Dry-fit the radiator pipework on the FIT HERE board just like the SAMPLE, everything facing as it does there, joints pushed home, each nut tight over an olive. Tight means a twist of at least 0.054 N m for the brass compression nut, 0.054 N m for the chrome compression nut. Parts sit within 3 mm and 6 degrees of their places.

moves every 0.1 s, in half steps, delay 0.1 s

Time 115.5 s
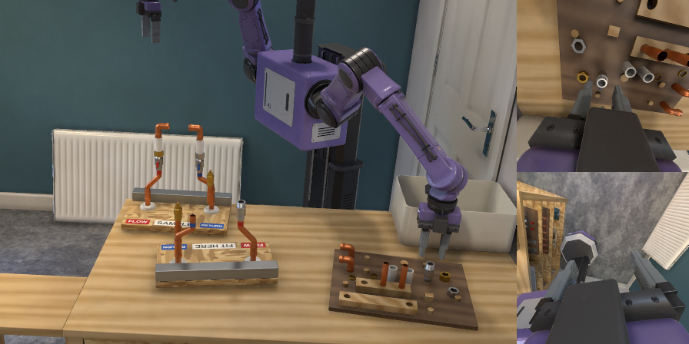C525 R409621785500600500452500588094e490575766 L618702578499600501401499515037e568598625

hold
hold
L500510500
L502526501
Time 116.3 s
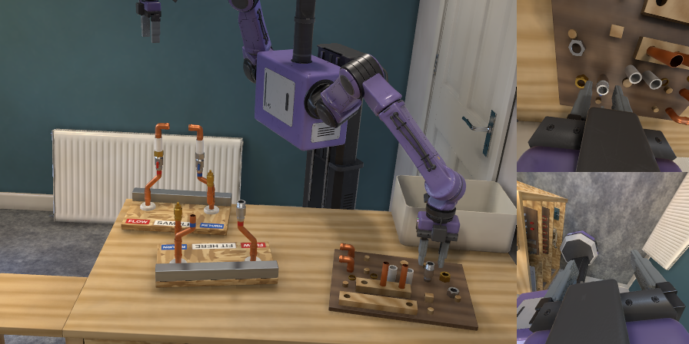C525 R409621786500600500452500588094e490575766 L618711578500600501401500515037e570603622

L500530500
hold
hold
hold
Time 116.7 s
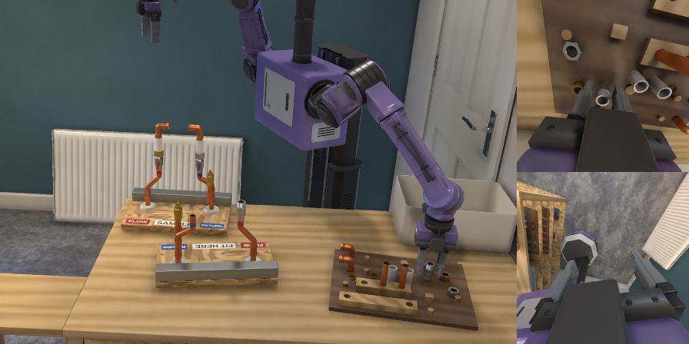C525 R409621786500600500452500588094e490575766 L618715578500600500401500515037e571605621

hold
L500500500500498500463
hold
hold
hold
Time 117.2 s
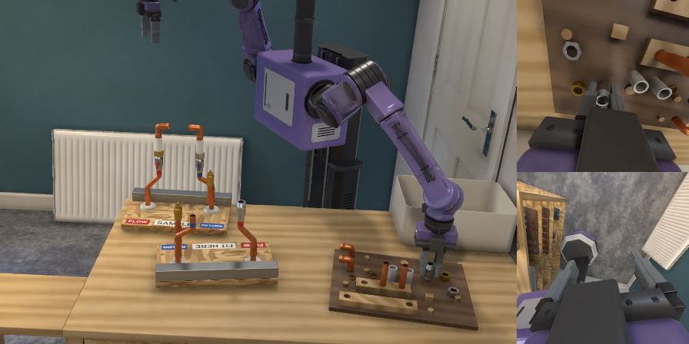C525 R409621786500600500452500588094e490575766 L618715578500600500401500514023e571605620

L500496500
L500486500
L497468500
L492440501
L477412501
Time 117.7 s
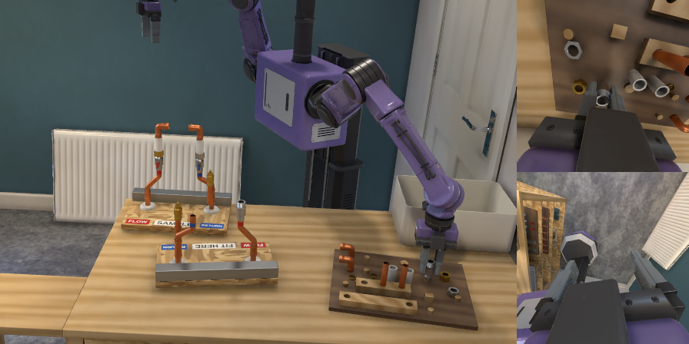C525 R409621785500600500452500588094e490575766 L618712578500600500401500514023e571604621

L449390502500496500500
L422382502500494500500e421436553
L390382504500490500500e405438561
L373390503502490501500e400446568
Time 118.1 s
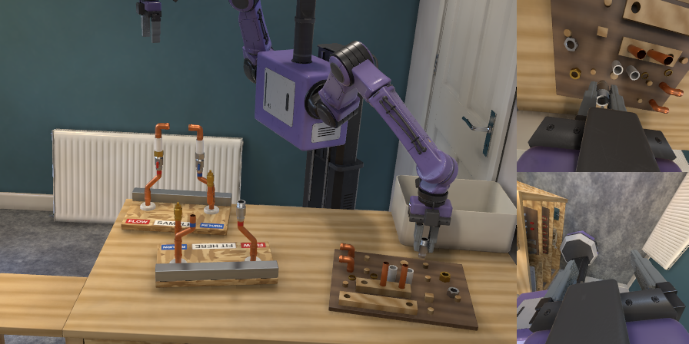C525 R409621786500600500452500588094e490575766 L610695578500600500401500512023e563595627

L359398503502488501500e401454573
L353406503502488501500e407462575
L348414504502488501500e410472578
L343420503502486501500e419478577
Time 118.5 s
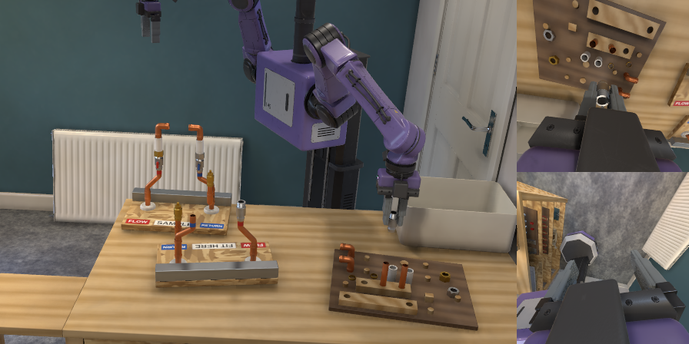C525 R409621786500600500452500588094e490575766 L588679578501600499400501505023e546587639

L339428505502486501500e425488574
L338434504502486501500e432494569
L335440505502486501500e438500564
L333446504502486501500e446504557
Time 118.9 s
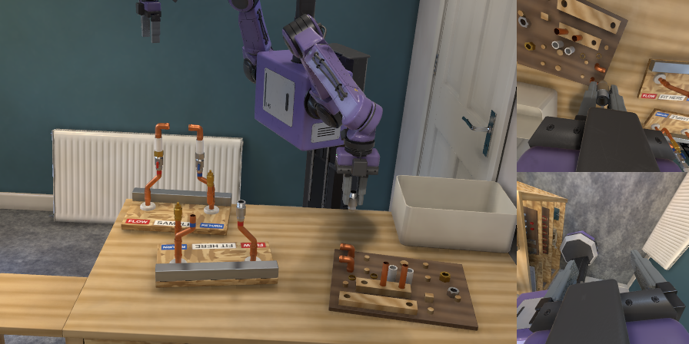C525 R409621786500600500452500588094e490575766 L562667578501600500400501497023e533584651

L330454504500486503500e450510548
L328464504500486503500
L325472505499486502500
L323482504500486500500
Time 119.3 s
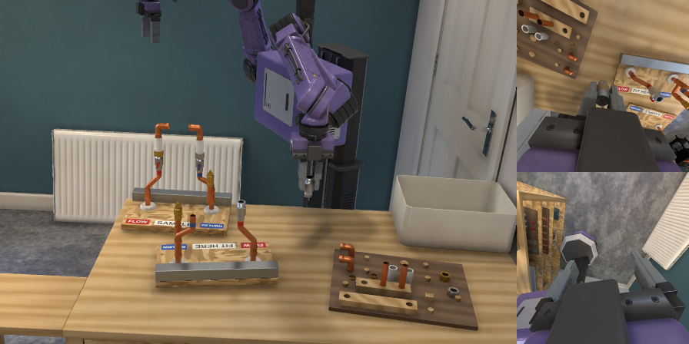C525 R409621786500600500452500588094e490575766 L535659579500600500401500489023e524586659

L323494504500486500500e458532509
L323506504502488501500e458538496
L326522503500488503500e456546489
L329536503500490503500e457552481
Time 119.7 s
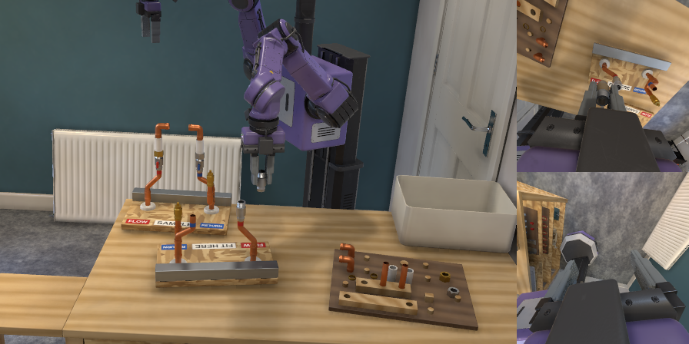C525 R409621786500600500452500588094e490575766 L503658579501600500402501481023e515592661

L336554503500490503500e457562473
L348564504
L378564504
L413552503499498502500
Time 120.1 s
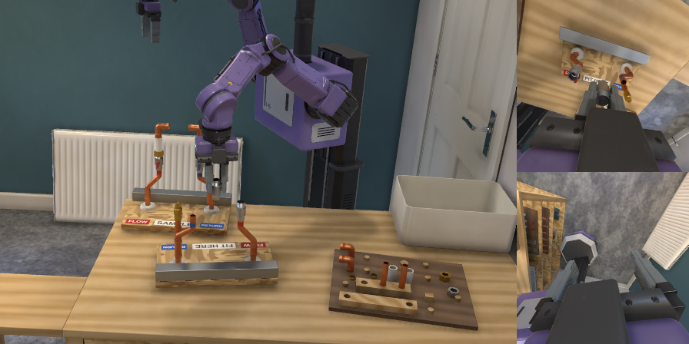C525 R409621786500600500452500588094e490575766 L480666580501600500403501477023e510599658

L452532502
hold
hold
hold
